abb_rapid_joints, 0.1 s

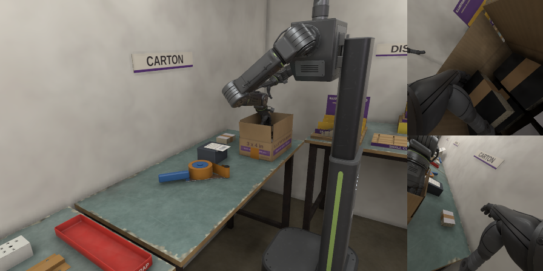R joints 34 85 -64 108 144 -22 -81, 442 -312 249, 21 26 -94, 61 72 33, 81, tips 13 -31 89, 18 110 90, 4 111 91, -11 111 88, -26 105 70. L joints 50 18 -98 102 40 -45 -1, 326 -100 115, 14 3 -99, 4 100 3, 81, tips 12 15 101, 18 -95 100, 3 -94 103, -11 -94 101, -24 -88 85. Torso joints 900. Base. Camera -245 1248 531, 57 -76 -30, -81 -59 -4
T_ROB_R: MoveAbsJ [33.6,85.5,-64.1,107.7,144.0,-22.1,-80.9], vmax, fine, tool0;
T_ROB_R: g_MoveTo 80.6;
T_ROB_R: Set_thumb [13.1,-31.0,89.0];
T_ROB_R: Set_index [18.0,109.8,89.5];
T_ROB_R: Set_middle [3.6,110.9,91.0];
T_ROB_R: Set_ring [-10.7,111.1,88.0];
T_ROB_R: Set_little [-26.0,105.1,69.8];
T_ROB_L: MoveAbsJ [49.6,18.0,-97.7,102.2,39.9,-45.3,-0.6], vmax, fine, tool0;
T_ROB_L: g_MoveTo 80.6;
T_ROB_L: Set_thumb [12.3,14.9,100.8];
T_ROB_L: Set_index [17.8,-94.8,100.3];
T_ROB_L: Set_middle [3.3,-94.1,102.7];
T_ROB_L: Set_ring [-10.9,-93.6,100.8];
T_ROB_L: Set_little [-24.0,-87.8,85.5];
Set_torso [899.8];
Set_base [0.0,0.0,0.0];

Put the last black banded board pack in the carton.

T_ROB_R: MoveAbsJ [33.6,85.5,-64.2,107.8,143.9,-22.0,-80.8], vmax, fine, tool0;
T_ROB_R: Set_index [18.3,109.8,89.4];
T_ROB_R: Set_middle [3.7,110.8,91.0];
T_ROB_R: Set_little [-26.0,105.7,70.2];
T_ROB_L: MoveAbsJ [46.1,16.3,-99.3,94.3,38.4,-39.4,-3.4], vmax, fine, tool0;
T_ROB_L: Set_thumb [10.1,0.9,103.8];
T_ROB_L: Set_index [18.4,-85.5,103.5];
T_ROB_L: Set_middle [3.4,-86.4,104.2];
T_ROB_L: Set_ring [-10.8,-83.8,103.6];
T_ROB_L: Set_little [-23.9,-88.0,85.4];
